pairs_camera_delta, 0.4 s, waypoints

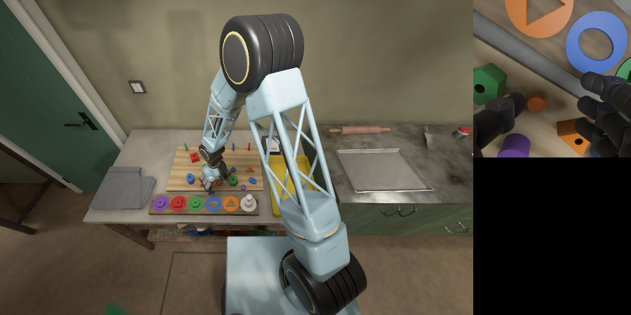R -106 139 948, -1 63 78, -86 39 -33, 59, tips 0 -42 175, 30 40 178, 0 40 178, -30 40 178. Base. Camera 925, 0 -62 -78

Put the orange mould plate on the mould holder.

position x=+117 y=-69 z=+55 rotation rx=-0.1 ry=+0.3 rz=-0.2 grip=-1 thumb thumb_x=+0 thumb_y=+0 thumb_z=+0 index index_x=+0 index_y=+0 index_z=+0 middle middle_x=+0 middle_y=+0 middle_z=+0 ring ring_x=+0 ring_y=+0 ring_z=+0
